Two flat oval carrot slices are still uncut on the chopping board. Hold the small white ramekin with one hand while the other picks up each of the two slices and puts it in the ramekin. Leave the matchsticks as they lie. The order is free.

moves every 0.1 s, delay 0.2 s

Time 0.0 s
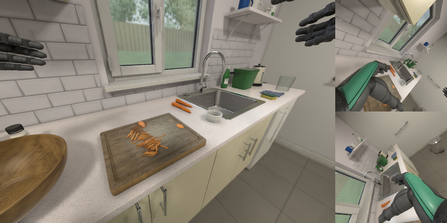C527 R564482325461520590590527533096t515488623i521606624m504606625r487607622l472604602e620519250 L435498305595523520521498402096t515512623i521394624m504394625r487393622l472396602e377562234

hold
R500497499e501495495 L500497499
R500490498e502483485 L500490498e501492500
R500481496501500500500e502471477 L500482497501500500500e502484499
R500474495e501464474 L500475496e502477497
R500471496e499461476 L500471497e500471496
R500474499e499464481 L500474499e500473497
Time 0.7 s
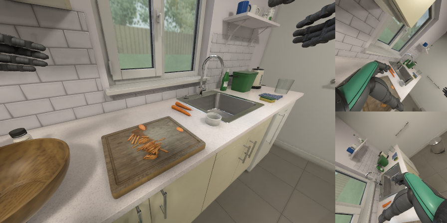C526 R563482326461519590590527533096t515488623i521606624m504606625r487607622l472604602e621517248 L435498307595523520521498402096t515512623i521394624m504394625r487393622l472396602e377564236

R500478501e499469484 L500478501e501476497
R500482502e499472487 L500482502e502480497
R500481501e499472487 L500481501e502479497
R500480500e499471488 L500480500e502479497
R500478500e498469487 L500478500e502477497
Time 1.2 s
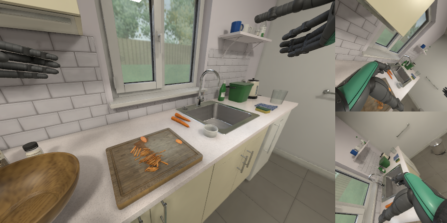C523 R563483332461519590590527533096t515488623i521606624m504606625r487607622l472604602e620513244 L434499313595523520521499402096t515512623i521394624m504394625r487393622l472396602e377564241

R500479500e498468487 L500479501e502477497
R500479501e497467486 L500479502e502477497
R500480502e497466486 L500480502e502478498
R500484502e497468486 L500484502499500500500e503482498
R500491502499500500500e498475487 L500491502e504489499
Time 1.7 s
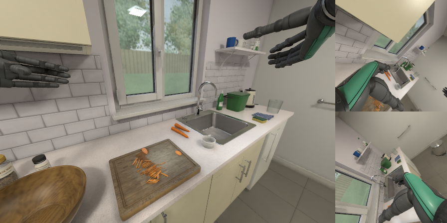C520 R563485338461519590590527533096t515488623i521606624m504606625r487607622l472604602e619511244 L434501319595523520521498402096t515512623i521394624m504394625r487393622l472396602e378566245

Re498486492
hold
R500500501
hold
hold
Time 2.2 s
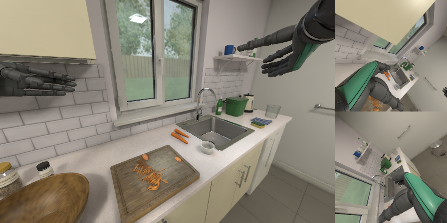C519 R563489341461520590590527533096t515488623i521606624m504606625r487607622l472604602e618507241 L434505322595523520521498402096t515512623i521394624m504394625r487393622l472396602e379568247

hold
R503498499
R509498499500501499500
R519497499500502498500
R529497498499502497500
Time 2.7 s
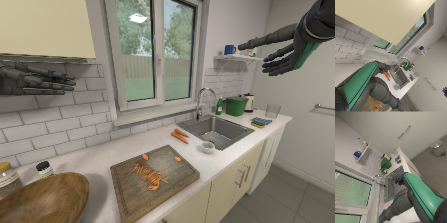C519 R564488341461520590591527533096t515488623i521606624m504606625r487607622l472604602e618507241 L434505321595523520521498402096t515512623i521394624m504394625r487393622l472396602e379567247

R539498496499502497500e511519490
R547500494498503496500e513524488
R553504493497503495500e514530490
R557510494495502494500e514536493
R558517495493500494500e513542496
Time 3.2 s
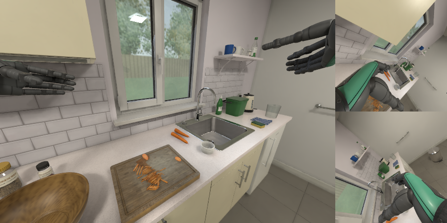C519 R582488339466524591593522529096t515488623i521606624m504606625r487607622l472604602e623515237 L434504321595523520521498402096t515512623i521394624m504394625r487393622l472396602e379567247

R555525497492498494500e511547500
R550533500491496494500
R540540505490492493500e503552513
R530545512490488493500e498553520
R518545519491485492500e492551529
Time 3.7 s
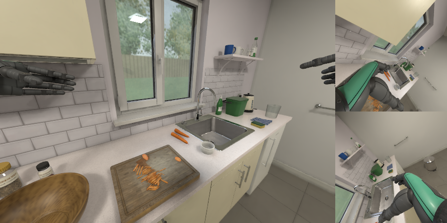C519 R609501338466539586594516530096t515488623i521606624m504606625r487607622l472604602e629537236 L434505321595523520521498402096t515512623i521394624m504394625r487393622l472396602e379567247

R510545527493483492500e486548534
R504543535495482494500e480545539
R501542542498483495500e475540541
R498543548500484496500e470537542
R495546553501486497500e466532541
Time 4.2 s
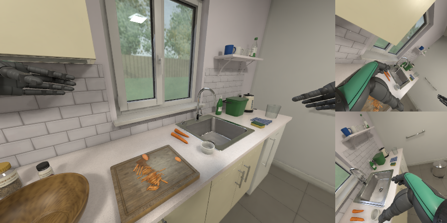C519 R616524350450553568584511553096t515488623i521606624m504606625r487607622l472604602e624563251 L434505321595523520521498402096t515512623i521394624m504394625r487393622l472396602e379567247

R489548555501487498500e463527539
R481550555500488498500e461522536
R472549552500488497500e460517533
R465546548500488496500e461513530
R460542542500489495500e463510526
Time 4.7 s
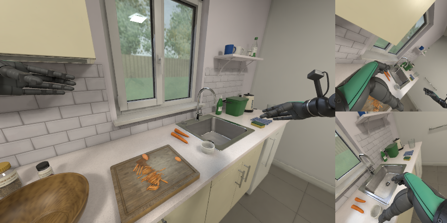C519 R609547376437556553568507573096t515488623i521606624m504606625r487607622l472604602e606578271 L434504321595523520521498402096t515512623i521394624m504394625r487393622l472396602e379567247

R458538536500489494500e466507521
R459531529500490494500e469504517
R462525523500491495500e473502514
R468519517500493496500e479501510
R476513512501495497500e485500507
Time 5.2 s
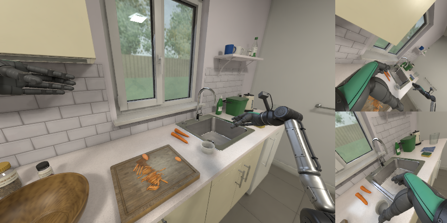C519 R588567394432562539552502586096t515488623i521606624m504606625r487607622l472604602e588581284 L434504321595523520521498402096t515512623i521394624m504394625r487393622l472396602e379567246

R485508507e491501504
R494503503500499499500
R499501500
hold
hold
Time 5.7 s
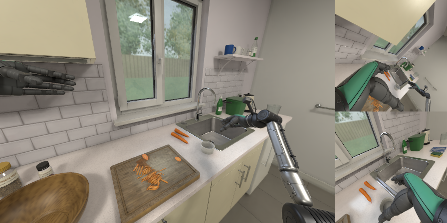C519 R579572399432565535546500589096t515488623i521606624m504606625r487607622l472604602e581582287 L434504321595523520521498402096t515512623i521394624m504394625r487393622l472396602e379567247

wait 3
Li499500500m500504500
Li498500500m500524497r500516501l500505502
Li496500500m501550480r500543492l502529507
Li495500500m502553456r502561465l506557491
Lm502532458r503546448l507557463
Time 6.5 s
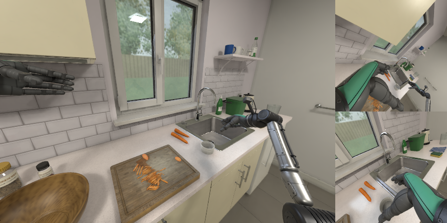C519 R579572398432565535546500589096t515488623i521606624m504606625r487607622l472604602e582581287 L434504321595523520521498402094t515512623i520394624m504412624r487405623l472400604e379567247

Lm501511476l504530455
Lr501503482l500506469
Lm500501495l500500491
L500500500t500499501i500502501r500499496l501500496
L504502503501501501500t500493501i500507501
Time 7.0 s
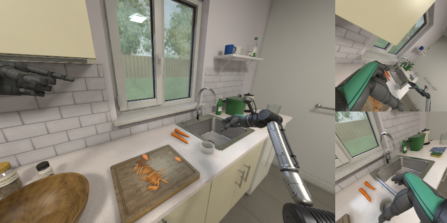C519 R579572398432565535546500589096t515488623i521606624m504606625r487607622l472604602e582581287 L434504321595523520521498402071t515512623i515396624m506457578r490461570l478461562e379567247

R499500500 L511504508501502503500t500488502i500512501
R499501500 L522508516502505507500t500486501i500512496
R500503500 L531512523504508511500i500511491
R500504500 L537516526506510514500i500511484
R500505501 L538516527506510515500t500498496i501511486
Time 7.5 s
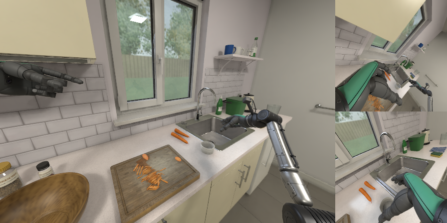C519 R579572398432565535546500589096t515488623i521606624m504606625r487607622l472604602e582582287 L438506325595527517518500402053t515501626i515410625m506457575r490460566l479461560e379565248

R499506501 L536516526506511516500t500494492i500503493
R499507500 L534515524506511516500t500489484i500502498
R499508500 L533515522506511515500t500490485
R499508501 L532515521506511515500t500493496i500503498m500500499r500500499l500500499
R498510501 L530516520506511516500t499504502i500501499
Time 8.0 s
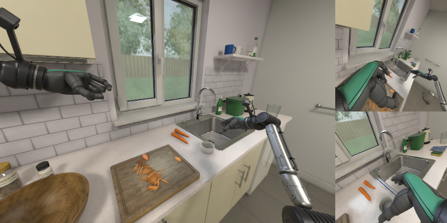C519 R579575399432565535546500589096t515488623i521606624m504606625r487607622l472604602e581583286 L457516338585552503495513401031t516486613i516423608m506457575r490460566l479461560e386561264

R497511501 L529516519506511516500t500499498
R497512501 L529516519506510515500t500494497i501506499m500500499r500500499
R497512501 L528516519506510515500t501485495i502513496m500500497r500500497l500500498
R496513501 L528517518506511515500t501501498i500498501m500500501r500500501l500500501
R496513502 L528518517506511516500t501504499i499493502l500500501
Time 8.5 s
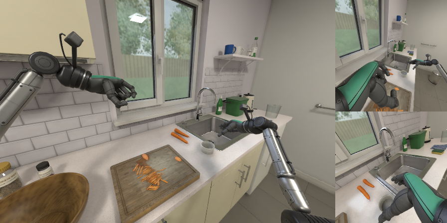C519 R578581399432565535546500589096t515488623i521606624m504606625r487607622l472604602e580585286 L472525348568573494472518406023t515480608i517428606m506456573r490460565l479461559e397557279

R495513502500500501500 L528519517506511515500t500506500
R495513502 L527520517506511515500
R496513502 L527522517506511515500
R496512502 L527523517506510516500
R496511502 L528525517506511516500
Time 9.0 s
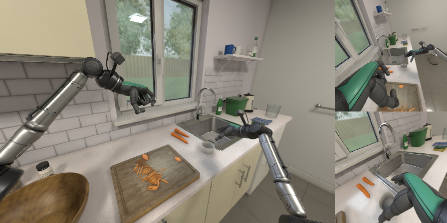C519 R575588400432564535546501589096t515488623i521606624m504606625r487607622l472604602e579587284 L485536357544589491449517415026t516482607i516424607m506457574r490460566l479461559e410552289

R496511502 L528527516506511515500
R496511502 L528532517507511515500
R495510502 L528535517507511515500
R496508501 L527540516506510515500
R497507501 L527545516505509513500
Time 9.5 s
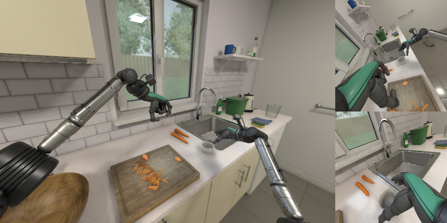C519 R573593401432564535546501589096t515488623i521606624m504606625r487607622l472604602e577589284 L498550366517598495430509429026t516482607i516424607m506457574r490460566l479461559e425548295

R498506501 L524550514504506509500
R498504501 L519552512
R498503501 L513553509
R498503501 L508552506e503521498
L504541503
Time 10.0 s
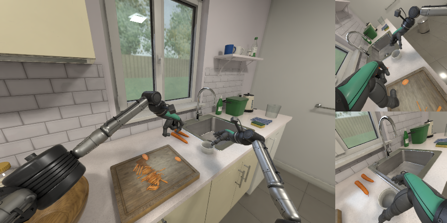C519 R572597402432564535546500589096t515488623i521606624m504606625r487607622l472604602e576589284 L509574373500600500422500437026t516482607i516424607m506457574r490460566l479461560e438552298

R499501500 L502528502
L501514500
hold
hold
hold
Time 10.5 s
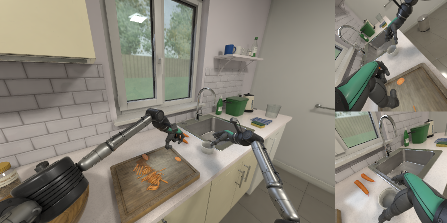C519 R571598402432564535546500589096t515488623i521606624m504606625r487607622l472604602e576590284 L511590375501600500422501437026t516482607i516424607m506457574r490460566l479461560e439560297

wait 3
L499499500
hold
hold
L500499500
hold
R500500501
R501503503
R500508507
R499516512
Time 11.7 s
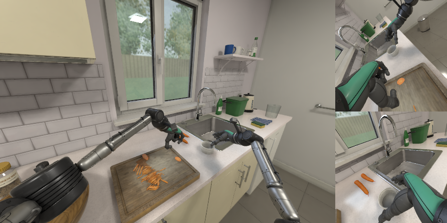C519 R571598403432564535546500589096t515488623i521606624m504606625r487607622l472604602e576590284 L511590375501600500422501437026t516482607i516424607m506457574r490460566l479461560e439560297

R496523514
R492527512
R489527508
R489523505
R491517503
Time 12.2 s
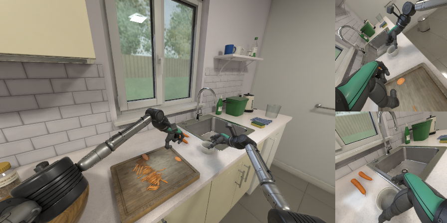C519 R569608408431564535546501589096t515488623i521606624m504606625r487607622l472604602e574586287 L511590375501600500422501437026t516482607i516424607m506457574r490460566l479461560e439560297

R494511502
R497505501
hold
R500500500
hold
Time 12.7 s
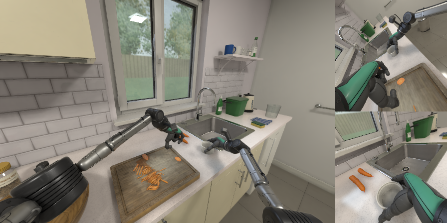C519 R566614410432564535546500589096t515488623i521606624m504606625r487607622l472604602e571586288 L511590375501600500422501437026t516482607i516424607m506457574r490460566l479461560e439560297

hold
Rt500501501i500499501m500498500r500498500l500499501
Rt500507501i500493501m500493500r500493500l500495503 Li500501500
Rt500512501i500488501m500488500r500488500l500492504 L500500500
Rt500515501i500486501m500488500r500488500l501492504
Rt500511500i500490500m500488500r500489500l501492504
Rt500512501i500496501m500499500r500498500l500497501
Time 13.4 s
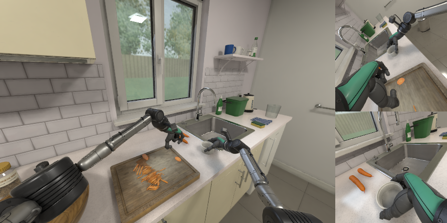C519 R566615410432564535546500589084t515497624i521595625m504597625r488597622l472598606e571586288 L511590375501600500422501437026t516482607i516425607m506457574r490460566l479461559e439560297

Rt501528500i500489501m500497500
Rt502544496i499480501m500492500r500498500
Rt502541496i499478501m500489500r500494500
Rt502541494i499474499m500486499r500493500l500498501 L501501500
L501502501
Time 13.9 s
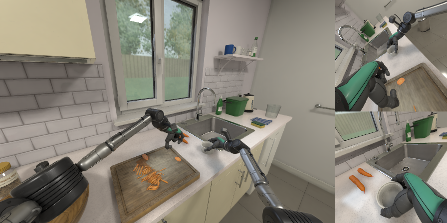C519 R566615410432564535546500589079t515502625i521595625m504596625r487593622l472593607e571586288 L511590375501600500422501437026t516482607i516425607m506457574r490460566l479461560e439560297

Ri500475500r501493500 L501503502
L501503502
L502504502
L502506503
L502507503
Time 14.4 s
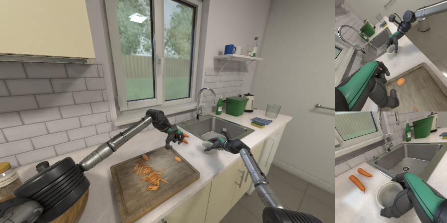C519 R566615410432564535546500589078t515501624i521594625m504595625r487592621l472591608e571586288 L511591376501600500422501437026t516482607i516425607m506457574r490460566l479461559e440560297

L503507504
L503508504
L503509504500501500500
R500498500 L502511504
R500496499 L502512505
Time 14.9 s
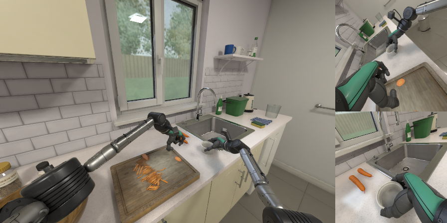C519 R566615410432564535546500589078t516501624i521594625m504595625r487592621l472591608e571586288 L513595378501600500422501437026t516482607i516425607m506457574r490460566l479461559e443560297

R498489496 L503512504
R496482492 L502512503
R492478484501498500500 L502512502
R488479476501495500500 L502512502
R485483470500491500500 L501511502
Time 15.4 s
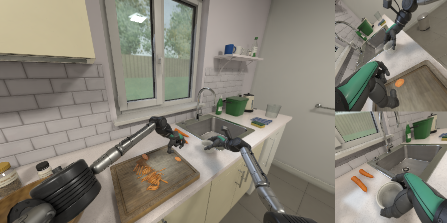C519 R565610408432564535546500589078t515501624i521594625m504595625r487591621l472591608e571588286 L514601380501600500422501438026t516482607i516425607m506457574r490460566l479461560e447561296

R484487469500489500500 L500510502
R484491468500488500500 L501508501
R483493468500487501500 L501507500
R483495467500486501500 L500506500
R483496467500486501500 L500506500
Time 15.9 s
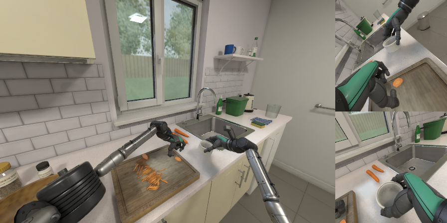C519 R557604393428564524532500595078t515502624i521595625m504595625r487590621l472591608e573597278 L514607381501600500422501437026t516482607i516425607m506457574r490460566l479461559e450563296

R483497468500488500500 L500505500
R484497470500489500500 L500503500
R487498475500492500500 L499502500
R491499483500495501500 L500501499
R495499491
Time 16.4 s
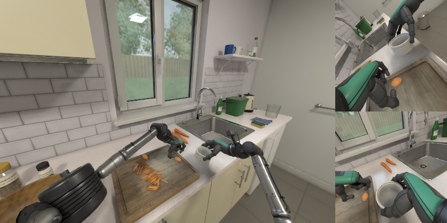C519 R549602376424564509512500599078t515502624i521595625m504595625r487590621l472591608e574603270 L514609381501600500422501437026t516482607i516425607m506457574r490460566l479461560e450563296

L500500500
R500499500500499500500
hold
hold
R500499499 L500500499
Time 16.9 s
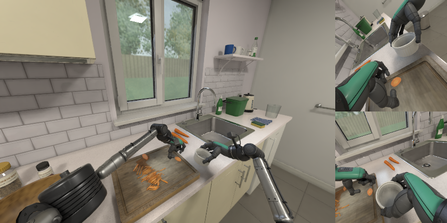C519 R547602373423564507509500600078t515502624i521595625m504595625r487590621l472591608e574604268 L514610381501600500422501437026t516482607i516425607m506457574r490460566l479461559e450564296

L500502500
L501504500
L501504501
L502504500
L502504501
L502505500e502496501
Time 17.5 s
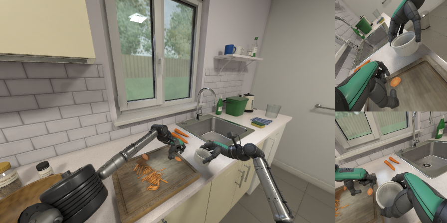C519 R547602373423564507509500600078t515502624i521595625m504595625r487590621l472591608e574604268 L515611381501600500422501437026t516482607i516425607m506457574r490460566l479461559e451564296

L501504501
Rt501541495i499474500m501487500r501494500 L500504501
L502504501
L501504500e501498501
L501504500e499496500
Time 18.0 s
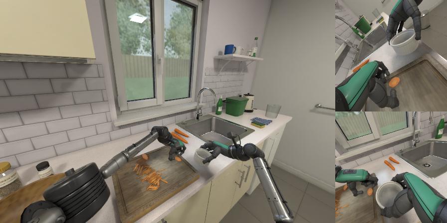C519 R547602373423564507509500600078t515502625i521595625m504595625r487590621l472591608e574604268 L515613382501600500422501437026t516482607i516425607m506457574r490460566l479461560e453563296

L500504500
L500504500
L500505499
L500504499
L500504500e499498500
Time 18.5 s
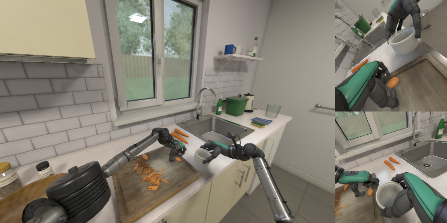C519 R547602373423564507509500600078t514502625i521594625m504595625r488590621l472591608e574604268 L516616382501600500422501437026t516482607i516425607m506457574r490460566l479461559e454562296

L500503500e499496501
L500499500e501501499
Li500499501
Rt503542494i498475499r500494500 L500500500
hold
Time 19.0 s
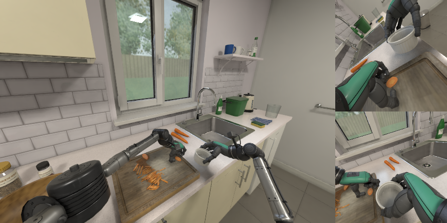C519 R547602373423564507509500600078t514502625i521594625m504595625r488590621l472591608e574604268 L516617382501600500422501437026t516482606i516425607m506457574r490460566l479461559e454562296

hold
hold
hold
Lt501496500i500504500
Lt501495500i501505500
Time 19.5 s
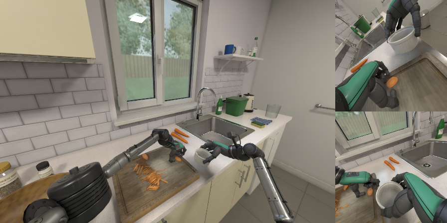C519 R547602373423564507509500600078t515502624i521594625m504595625r487590621l472591608e574604268 L516617382501600500422501437026t516482607i516425608m506457574r490460566l479461560e454562296

L499501499
Li500505500
Li500505500
Lt500498500
L500500500t500497500i500505500
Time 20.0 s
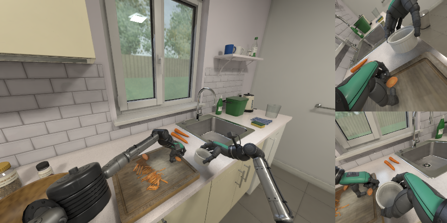C519 R547602373423564507509500600078t515502624i521594625m504595625r487590621l472591608e574604268 L516617382501600500422501437018t517477606i517430607m506457574r490460566l479461559e454562296

Lt500496500
Lt501496500i501504500
Lt501496500i501505500
L500501500t500500499i500501500
Lt500499499i500502499m500500497r500499498l500499498
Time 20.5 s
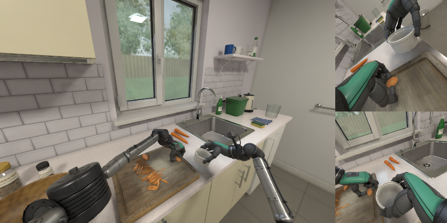C519 R547602373423564507509500600078t515502624i521594625m504595625r487590621l472591608e574604268 L516617382501600500422501437012t517473607i518436608m506457574r490460566l479461559e454562296

Lr500500497
Lt500497499i500503499m500500497r500500497l501500497
Lm500500497r500500497l500500498
hold
hold
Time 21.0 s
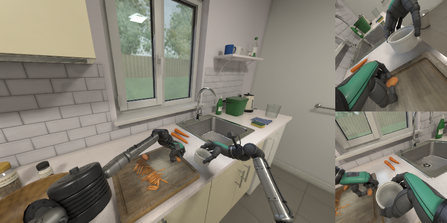C519 R547602373423564507509500600078t515502624i521594625m504595625r487590621l472591608e574604268 L516617382501600500422501437011t517473606i518437607m506457571r490460563l479460557e454562296

L500499500
L500496500500499500500
Rt504541494 L501487500500498499500e492493502
L502478499499496498500e490489503
L505468498497491495500t500499499m500500499r500499499l501499499e489488504
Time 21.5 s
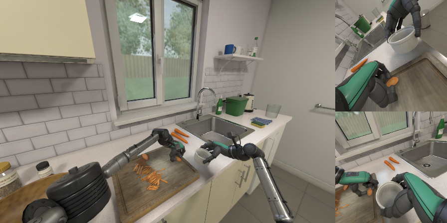C519 R547602373423564507509500600078t515502624i521594625m504595625r487590621l472591608e574604268 L516616382501600500423501437010t517472606i518437608m506457569r490460562l478460556e454562296

L510464497494487491500e490489503
L513465497494485490500
L516471496493484490500
Rt501541495r501495500 L518475495494484490500
L520479494493484489500
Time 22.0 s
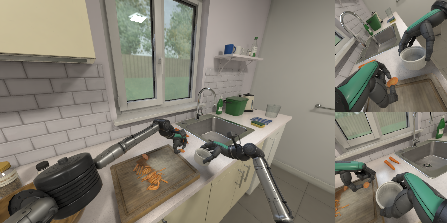C519 R547602373423564507509500600078t516502624i520594625m504595625r487589621l472591608e574604268 L521601381513599494436504423010t517472606i518436608m506457568r490459561l479459555e449557297

L523482493494484489500
L526485492494484489500
L529489491494485489500
L531495491493485490500
Rt500541494i500475500 L532505490494486491500e513497500
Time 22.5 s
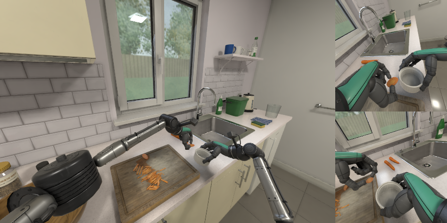C519 R547602373423564507509500600078t516502625i520594625m504594625r487589621l472591608e574604268 L533591377534594490460504408010t517472606i518436608m506457568r490459561l479459555e449555298

L529514491496489493500e511495499
L518515494498494496500e507496499
L508512498499497498500e505499500
L501506500
hold
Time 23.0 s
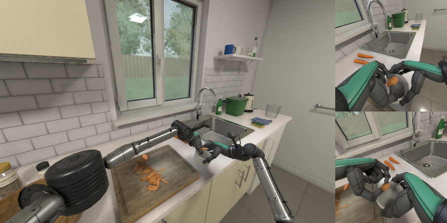C519 R547602373423564507509500600078t515502624i521594625m504595625r487590621l472591608e574604268 L546595374546588490478500403010t517472606i518436608m506457568r490459561l479459555e454554297

hold
hold
hold
L499501500
L498504500
L497507499
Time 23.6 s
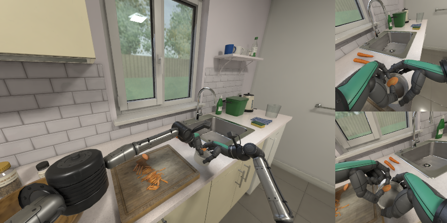C519 R547602373423564507509500600078t515502624i521594625m504595625r487590621l472591608e574604268 L546596373547588490478500402010t517472606i518436608m506457568r490459561l479459555e454554297

L498509499
L499508499
L499506499
hold
Rt503541495r501494500
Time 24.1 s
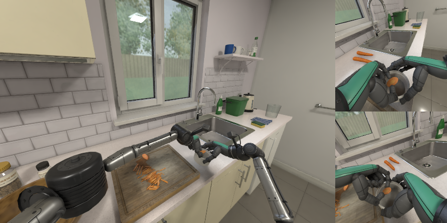C519 R547602373423564507509500600078t514502624i521594625m504595625r487590621l472591608e574604268 L546600373547588490478500402010t517472606i518436608m506457568r490459561l479459555e454556297

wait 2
L500499500t499500500i500502499
Lt499500500i500501500
L500499500t500501500i500499500
L500499500t500502500i500498500
Rt504541495i498475500 Lt500503500i500497500
